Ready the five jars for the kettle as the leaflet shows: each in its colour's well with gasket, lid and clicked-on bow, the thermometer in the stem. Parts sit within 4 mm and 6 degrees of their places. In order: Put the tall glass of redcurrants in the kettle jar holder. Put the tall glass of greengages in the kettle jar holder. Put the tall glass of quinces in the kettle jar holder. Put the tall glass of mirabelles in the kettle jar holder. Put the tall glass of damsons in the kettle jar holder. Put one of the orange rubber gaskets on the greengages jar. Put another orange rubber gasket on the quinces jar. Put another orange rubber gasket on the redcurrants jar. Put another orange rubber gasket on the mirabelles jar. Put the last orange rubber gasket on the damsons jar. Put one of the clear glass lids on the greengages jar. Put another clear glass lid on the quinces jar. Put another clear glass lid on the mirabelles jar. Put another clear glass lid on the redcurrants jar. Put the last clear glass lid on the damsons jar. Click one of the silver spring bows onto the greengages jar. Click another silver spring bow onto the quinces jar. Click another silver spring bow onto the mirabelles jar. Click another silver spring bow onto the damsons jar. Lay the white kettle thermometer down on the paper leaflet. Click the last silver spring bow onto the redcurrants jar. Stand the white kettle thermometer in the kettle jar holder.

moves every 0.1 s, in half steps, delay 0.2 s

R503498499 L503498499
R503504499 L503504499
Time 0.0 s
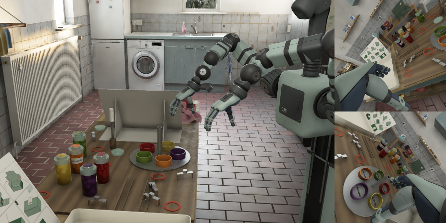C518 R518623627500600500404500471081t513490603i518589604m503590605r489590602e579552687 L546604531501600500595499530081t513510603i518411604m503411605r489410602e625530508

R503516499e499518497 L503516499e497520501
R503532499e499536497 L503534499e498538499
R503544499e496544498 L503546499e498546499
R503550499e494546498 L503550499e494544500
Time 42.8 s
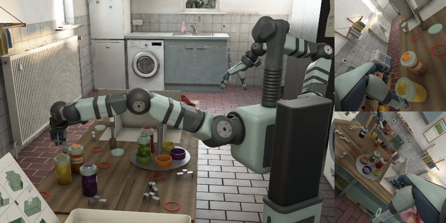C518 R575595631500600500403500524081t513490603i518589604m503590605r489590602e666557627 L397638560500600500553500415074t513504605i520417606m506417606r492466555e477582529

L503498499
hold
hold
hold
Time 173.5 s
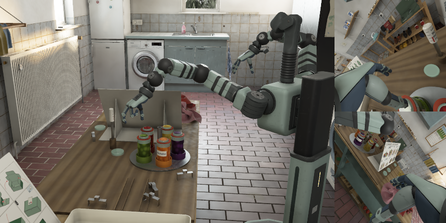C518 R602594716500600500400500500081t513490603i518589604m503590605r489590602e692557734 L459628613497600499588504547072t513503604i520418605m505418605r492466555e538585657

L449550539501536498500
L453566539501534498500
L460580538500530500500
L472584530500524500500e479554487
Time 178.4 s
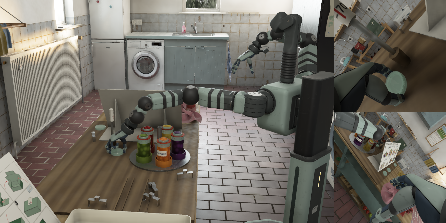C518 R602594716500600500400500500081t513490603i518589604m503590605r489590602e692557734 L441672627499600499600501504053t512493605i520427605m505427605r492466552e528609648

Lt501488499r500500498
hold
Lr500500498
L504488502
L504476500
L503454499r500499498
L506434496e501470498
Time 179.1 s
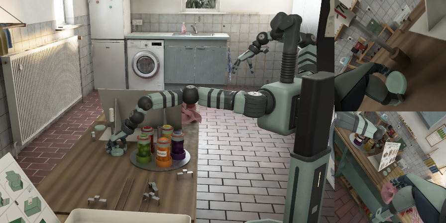C518 R602594716500600500400500500081t513490603i518589604m503590605r489590602e692557734 L441671627500600499600500504053t513493605i520428605m505428605r492466549e528607648

L513416495e503458499
L522406490e506450500
L534404482r500499499
L546410472
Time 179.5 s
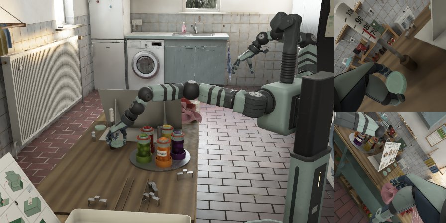C518 R602594716500600500400500500081t513490603i518589604m503590605r489590602e692557734 L442656626499600500600501504053t513493605i520428605m505428605r492465548e529598649

L562428461
L572444452
L580460449e525450508
L581476447e530436502
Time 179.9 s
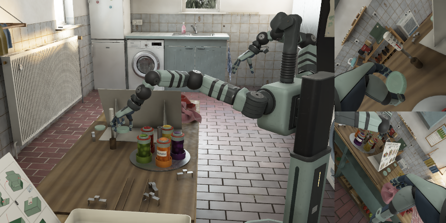C518 R602594716500600500400500500081t513490603i518589604m503590605r489590602e692557734 L453639619499600500600501505053t513493605i520428605m505428605r492464547e534588652

L573490455e525446497
L559498464
L540506476
L524510484
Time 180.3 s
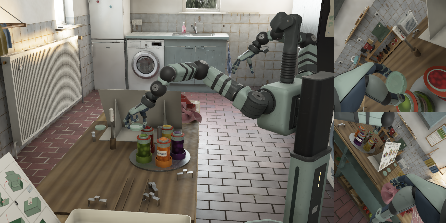C518 R603594716500600500400500500081t513490603i518589604m503590605r489590602e692556734 L469635609499600500600501505053t513493605i520428605m505428605r492464547e539577652

L512510492
L506506496
L505502498
hold
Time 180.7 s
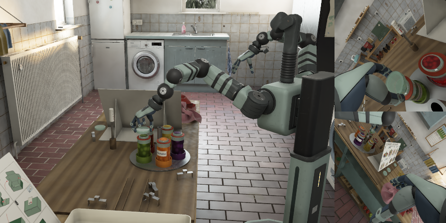C518 R602594716500600500400500500081t513490603i518589604m503590605r489590602e692556735 L474637606499600499600501505053t513493605i520428605m505428605r492464547e539577652

hold
hold
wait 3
L503506499
L504516500498500504500
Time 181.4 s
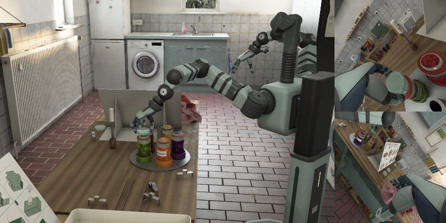C518 R602594716500600500400500500081t513490603i518589604m503590605r489590602e692556735 L474637606500600499600500505053t513493605i520428605m505428605r492464547e539577652

L504520500
L504520502
L502516501
L503508499
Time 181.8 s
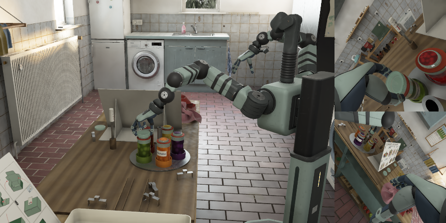C518 R602594716500600500400500500081t513490603i518589604m503590605r489590602e692556735 L474641606498600499600502505053t513493605i520428605m505428605r492464547e538580653

L503502499
hold
hold
hold
L503500499t500494500i500504500m500503500
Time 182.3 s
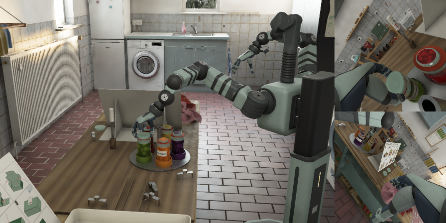C518 R602594716500600500400500500081t513490603i518589604m503590605r489590602e692556735 L474643606498600499600502505056t513495604i520426605m505426605r492464547e538580654

Lt500499500i500500501m500500501
Lt500501500i500499500m500499500
hold
Lt500501500i500499499m500499499
Lt500501500i500499500m500499500
Lt500506500i500495500m500495500
Lt500508500i500492500m500492500r500501504
Li500494500r500502506
Lr500502507
Lm500499500
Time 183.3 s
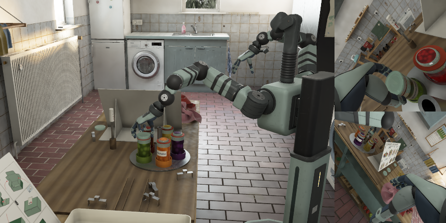C518 R602594716500600500400500500081t513490603i518589604m503590605r489590602e692556735 L474643606498600499600502505069t513501605i520420605m505420605r492465549e538580654

Lr500500503
Le505490498
Le514464486
L503496499e523444477
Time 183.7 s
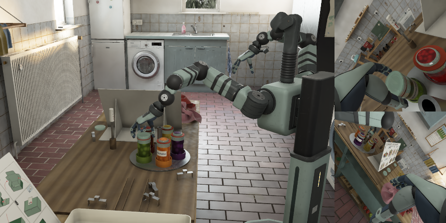C518 R602594716500600500400500500081t513490603i518589604m503590605r489590602e692557734 L474643606498600498600502505073t513503604i520418605m505418605r492466555e538580653

Le525440471
L503496499e525442465
Le525446461
L500496500499500502500e523450455
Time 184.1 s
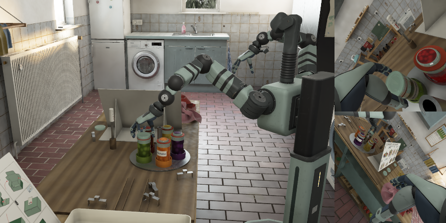C518 R602594716500600500400500500081t513490603i518589604m503590605r489590602e692557734 L474643606498600499600502505073t513503604i520418605m505418605r492466555e543567646

Le523454451
Le523460445
L503492499e520472458
L503480499e514486488
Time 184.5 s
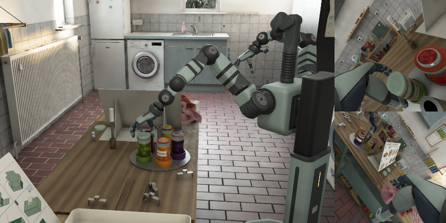C518 R602594716500600500400500500081t513490603i518589604m503590605r489590602e692557734 L474643606498600499600502505073t513503604i520418605m505418605r492466555e549556635

L502464501e515490506
L504446502e523484507
L506428507
L509412515
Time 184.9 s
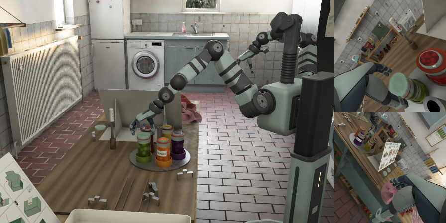C518 R602594716500600500400500500081t513490603i518589604m503590605r489590602e692557734 L474638606498600498600502505073t513503604i520418605m505418605r492466555e553553634

L511408531
L515416552
L520428571
L524442582
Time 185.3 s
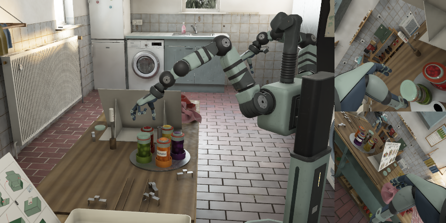C518 R602594716500600500400500500081t513490603i518589604m503590605r489590602e692557734 L475619611498600499600502505073t513503604i520418605m505418605r492466555e564547637

L526452589501502498500
L527462591
L526468593
L527472596500500500500
